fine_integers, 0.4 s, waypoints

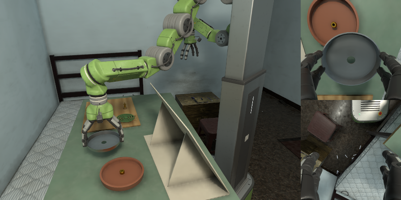R 389 -241 235, 0 0 -100, 0 100 0, 126, tips 18 -74 147, 18 74 147, -18 74 147, -18 -74 147. L 92 726 118, 1 0 -100, 57 82 1, 116, tips 18 67 147, 18 -66 147, -18 -65 147, -18 67 147. Base. Camera -524 1078 554, 66 -65 -39, -71 -70 -3
38861,-24106,23539,0,-31400,3,12610,1842,-7383,14668,1842,7365,14673,-1842,7365,14673,-1842,-7365,14673,9238,72592,11784,9287,29924,105,11637,1849,6660,14712,1842,-6577,14661,-1842,-6532,14721,-1842,6681,14655,0,0,0

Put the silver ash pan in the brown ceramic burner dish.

38860,-24116,23537,-1,-31403,3,12610,1842,-7381,14669,1842,7362,14675,-1842,7362,14675,-1842,-7362,14674,511,72729,10063,6152,30738,19,10142,1843,5913,14880,1842,-5315,14915,-1842,-5414,14933,-1842,5107,14946,-16,10,1
